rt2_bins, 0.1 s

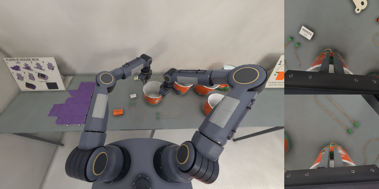R 480 -169 137, 0 1 -100, -71 70 0, 10. L 622 -26 137, -1 0 -100, 71 -70 0, 10. Base. Head 0 54. Camera 47 -1 776, 58 0 -81, 0 -100 0

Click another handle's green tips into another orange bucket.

0 128 128 128 128 128 128 194 128 128 128 128 128 129 185 128 128 128 128 128
